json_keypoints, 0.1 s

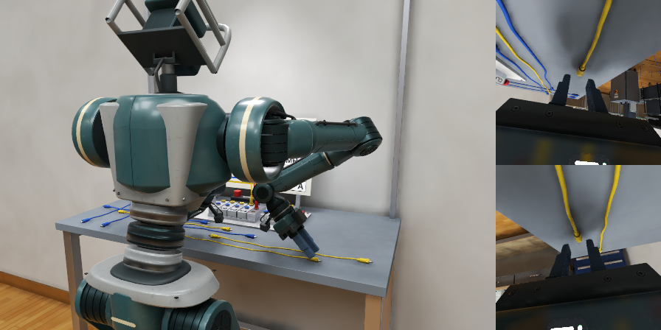R 286 -267 32, 0 -67 -74, 100 0 0, 30. L 293 190 35, 0 68 -73, -100 0 0, 30. Base. Camera -675 -526 462, 89 42 -19, 42 -91 -1
{"right": {"points": [285.5, -186.4, 121.0, 261.1, -267.1, 32.0, 310.8, -266.9, 32.1]}, "left": {"points": [292.8, 107.8, 122.1, 268.5, 189.9, 34.4, 318.3, 189.7, 34.6]}, "base": [0.0, 0.0, 0.000]}

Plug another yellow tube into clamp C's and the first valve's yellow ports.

{"right": {"points": [287.4, -187.4, 118.4, 265.8, -267.8, 29.5, 308.5, -268.1, 29.6]}, "left": {"points": [291.3, 108.4, 118.6, 271.1, 190.7, 30.9, 313.9, 190.2, 31.1]}}
